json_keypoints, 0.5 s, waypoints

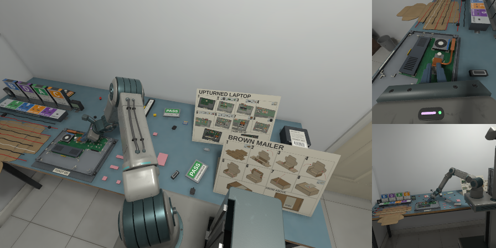R 641 -320 52, 78 28 -56, 34 -94 0, 12. Base. Head -74 49. Camera -55 75 816, 18 -64 -75, -96 -27 0
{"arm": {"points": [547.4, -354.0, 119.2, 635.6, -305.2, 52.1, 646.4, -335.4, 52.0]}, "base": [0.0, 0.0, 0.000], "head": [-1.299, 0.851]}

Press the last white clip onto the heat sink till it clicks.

{"arm": {"points": [546.5, -353.4, 108.5, 637.3, -309.8, 42.3, 644.6, -330.8, 42.2]}}
